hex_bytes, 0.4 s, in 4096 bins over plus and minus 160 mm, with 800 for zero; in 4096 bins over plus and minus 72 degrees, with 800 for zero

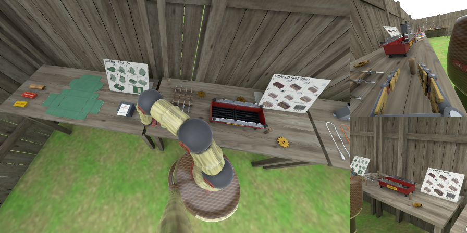R 61 859 399, 97 24 7, 5 10 -99, 56. Base. Camera 921, 1 88 47, 100 -1 0

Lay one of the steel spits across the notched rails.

80557277C79D6939F0C59800800800
